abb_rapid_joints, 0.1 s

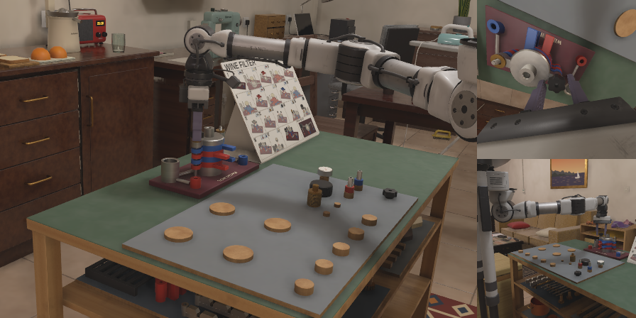R joints 29 93 -89 60 -88 93 167, 898 9 129, 0 0 -100, -69 72 0, 42. Torso joints 595. Base. Camera -31 969 497, 61 -73 -31, -76 -65 6
MoveAbsJ [29.2,92.8,-88.6,59.9,-88.1,92.7,166.8], vmax, fine, tool0;
g_MoveTo 42.1;
Set_torso [595.2];
Set_base [0.0,0.0,0.0];

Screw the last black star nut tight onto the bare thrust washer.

MoveAbsJ [29.4,93.3,-88.3,60.2,-87.8,93.1,166.9], vmax, fine, tool0;
g_MoveTo 47.1;
